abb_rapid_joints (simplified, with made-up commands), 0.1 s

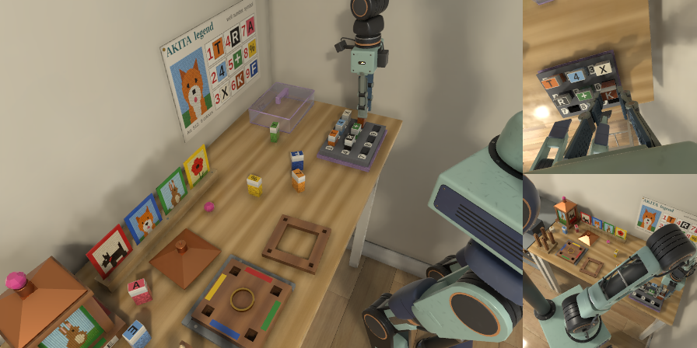R joints 14 39 10 107 -14 40 -24, 476 -64 91, -10 -4 -99, 49 -87 -1, 31. Torso joints 405. Base. Camera -118 617 642, 65 -35 -68, -53 -85 -6
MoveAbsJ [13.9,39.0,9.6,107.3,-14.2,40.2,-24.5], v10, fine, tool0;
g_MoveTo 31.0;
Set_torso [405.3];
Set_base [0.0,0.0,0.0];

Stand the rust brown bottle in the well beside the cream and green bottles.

MoveAbsJ [13.8,39.6,9.4,107.4,-14.4,39.4,-24.3], v40, fine, tool0;
g_MoveTo 26.8;
Set_base [-0.3,0.0,0.0];
